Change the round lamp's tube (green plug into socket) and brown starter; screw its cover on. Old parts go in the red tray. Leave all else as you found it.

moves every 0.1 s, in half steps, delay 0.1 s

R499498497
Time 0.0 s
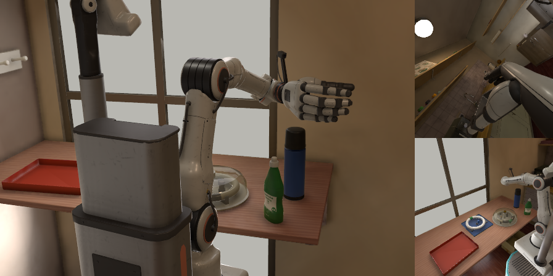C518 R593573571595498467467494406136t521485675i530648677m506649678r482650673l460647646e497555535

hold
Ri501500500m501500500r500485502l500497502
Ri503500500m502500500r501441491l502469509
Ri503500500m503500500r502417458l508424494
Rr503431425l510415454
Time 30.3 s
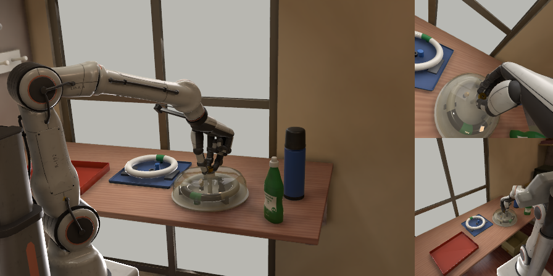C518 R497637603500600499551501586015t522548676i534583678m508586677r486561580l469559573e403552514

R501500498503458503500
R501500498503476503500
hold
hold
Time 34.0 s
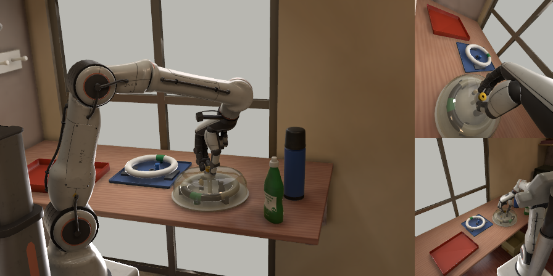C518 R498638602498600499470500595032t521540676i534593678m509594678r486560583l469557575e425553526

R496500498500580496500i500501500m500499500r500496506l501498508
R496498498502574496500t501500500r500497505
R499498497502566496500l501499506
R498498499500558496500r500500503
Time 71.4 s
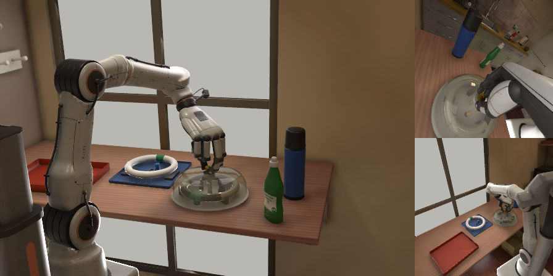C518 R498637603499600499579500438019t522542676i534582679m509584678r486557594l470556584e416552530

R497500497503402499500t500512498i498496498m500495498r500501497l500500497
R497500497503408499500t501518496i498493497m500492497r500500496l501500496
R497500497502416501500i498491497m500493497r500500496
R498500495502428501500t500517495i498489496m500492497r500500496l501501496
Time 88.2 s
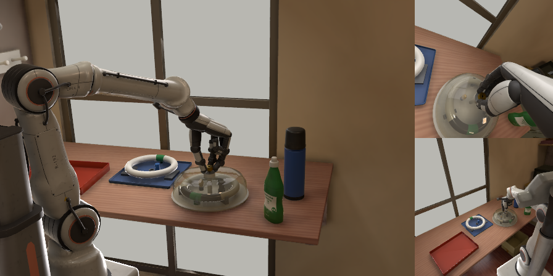C518 R497637603501600499573500568014t521548676i535583679m508584678r486559580l469559573e400552510

R500500496501456503500m500491496r499502499
R500500496501454503500
R500500496501450503500
R502498496501448503500
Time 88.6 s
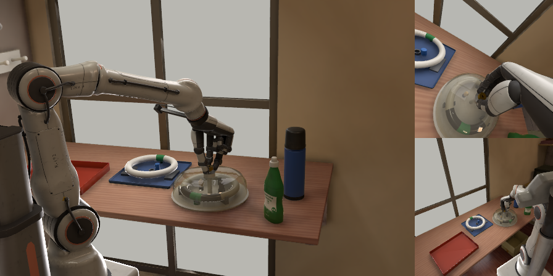C518 R497637602502600499546500589014t520548676i535583679m509585678r486561579l469559573e403551514

R502498496501448503500
R499498497501440503500
R501498498501430503500
R502498496501424503500
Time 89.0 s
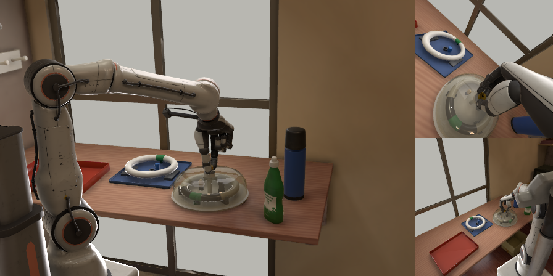C518 R497636602502600500504500600014t520548676i534582679m509585678r486561579l469559573e414551521

R501498498499418502500
R503496499498412504500
R503498499498408504500
R503498499498410504500
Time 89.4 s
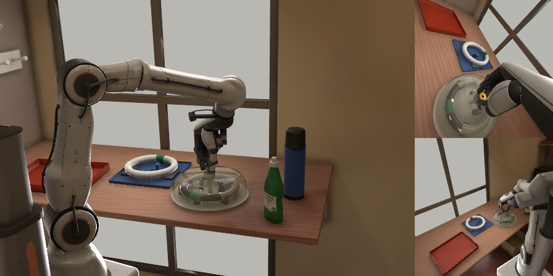C518 R498636602503600501445501583014t520548676i534582679m509584678r486561579l469559573e431555530

R503498499498440506500t504516495
hold
hold
hold
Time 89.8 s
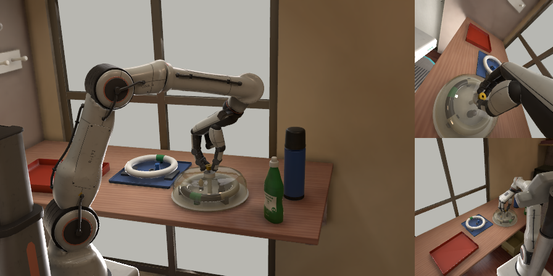C518 R498636602501600501419501559015t521547676i534582679m509584678r486561579l469559573e439558535

R499500497500500500500t502513496i498490496m500493497
Rt501505499i499496499m500497499
R501500498t500499500i500501500m500501500
Ri500502500
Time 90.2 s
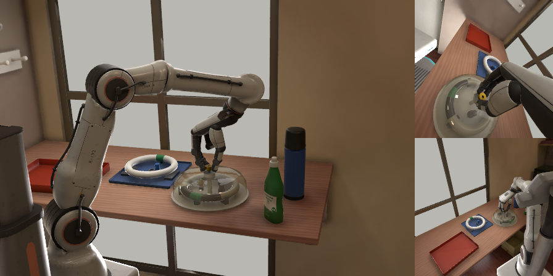C518 R498637602501600501419501559016t520546677i535582679m509584678r486561579l469559573e439558535

Rt500499500i500502500m500502500
R498496499t500498500i500502500m500502500
R498490499t500495500i499505500m500505500r500499501l500499501
R498484499t501491500i499513499m500510500r500498506l501497504
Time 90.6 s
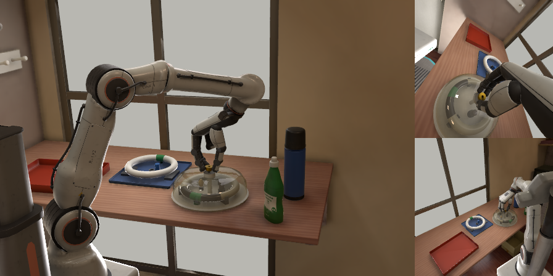C518 R498637602501600501419501559021t520544677i535586679m509588678r486561579l469559573e439558535

R498476499t501494500i499510499m500508500r500498505l500498504
R498472499m500504500r500498509l501498507
R498480499
Ri500499500r500499507l501500504
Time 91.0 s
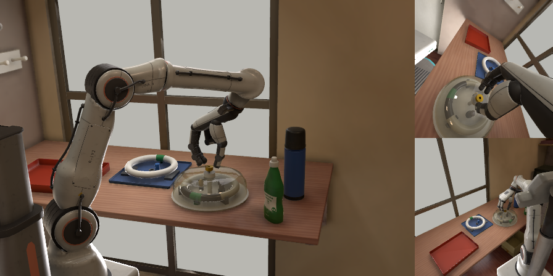C518 R498632602501600501419501559037t521538677i534596678m509596678r486558588l469556579e438558535

Rr500500503l501500502
Rr500500503l501500502
Rl500500502
Rt500494501i499508502m499495496
